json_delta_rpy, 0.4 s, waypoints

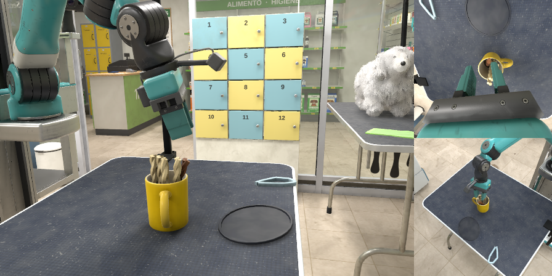R 716 -318 189, 26 15 -95, 21 -97 -9, 33. Camera 897 -882 308, -22 95 -23, 97 22 -2

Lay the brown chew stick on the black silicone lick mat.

{"arm": {"position": {"x": 26.5, "y": -4.3, "z": -15.0}, "rotation": {"roll": 3.3, "pitch": 13.6, "yaw": 10.9}, "grip": 0.30}}
